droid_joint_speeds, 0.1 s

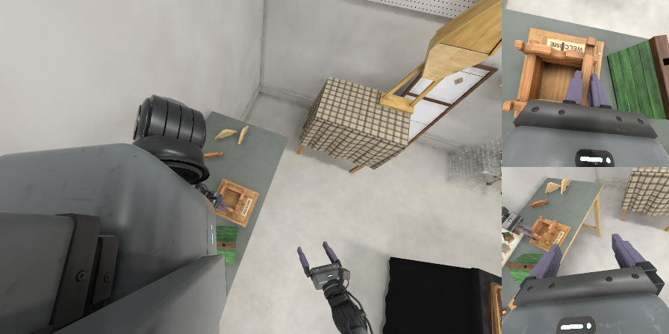R joints 37 42 -65 97 -49 9 -148, 395 -29 334, -8 81 -58, 100 6 -5, 94. L joints -39 43 -60 95 35 -5 -161, 41 199 110, 52 -29 -80, -50 -87 -1, 17. Torso joints 756. Base. Camera 166 56 1043, 4 36 -93, 99 -11 0

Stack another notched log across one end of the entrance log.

[0.00, 0.00, 0.00, 0.00, 0.00, 0.00, 0.00, 0.00, 0.05, -0.06, 0.00, -0.11, -0.04, 0.04, 0.03, 1.00, 0.000, 0.000, 0.000, 0.00]
